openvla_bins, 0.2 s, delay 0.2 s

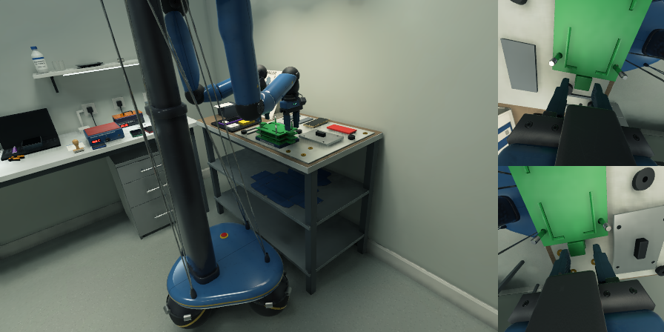R 196 -180 1263, 10 89 44, 81 -33 49, 42. L 73 -245 1417, 10 89 44, -80 34 -49, 42. Base. Camera 1296, -10 -89 -44

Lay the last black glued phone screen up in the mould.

155 104 132 128 128 128 201 149 111 128 125 101 113 233 128 128 128
